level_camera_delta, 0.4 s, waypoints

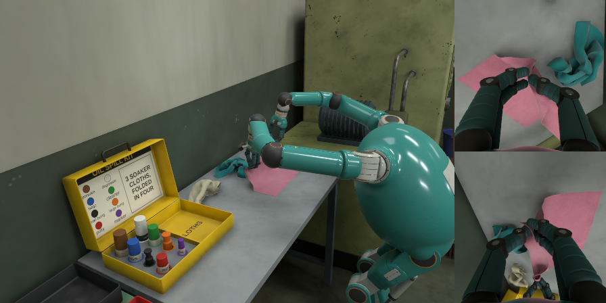R 204 650 1753, -24 97 9, 80 25 -55, 0, tips 0 -4 146, 12 3 147, -12 4 146. L 70 685 1546, -14 96 22, -42 -26 87, 0, tips 0 5 141, 12 -10 145, -12 -10 145. Base. Camera 1643, -2 37 93, 100 6 0

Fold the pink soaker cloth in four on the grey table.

R480525512500500500500t500532477i500473484m500477485 L480525512500500500500t500479487i500520489m500522489 B500500500
